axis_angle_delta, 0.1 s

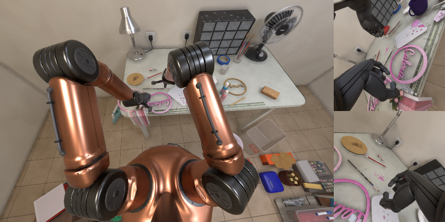R 601 -32 141, 5 7 -100, 100 -5 4, 9, tips 14 24 90, 15 54 92, 5 37 62, -9 34 55. L 480 86 102, 0 0 -100, -93 37 0, 13, tips 14 -21 90, 14 -57 91, 5 -36 62, -9 -34 55. Camera 46 -5 771, 48 -4 -88, -7 -100 0

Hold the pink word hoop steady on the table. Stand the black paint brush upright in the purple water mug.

right position: 2.7 3.6 -2.6; rotation: 0.54 -0.61 -0.58 0.9; gripper: 0.9; index: 0.0 0.0 0.0; middle: 0.1 0.0 0.0; ring: 0.0 0.0 0.0
left position: -0.3 -1.2 -2.1; rotation: 0.00 0.01 -1.00 3.5; gripper: 1.4; thumb: 0.0 0.0 0.0; index: -0.1 -0.1 0.0; middle: 0.0 0.0 0.0; ring: 0.0 0.0 0.0
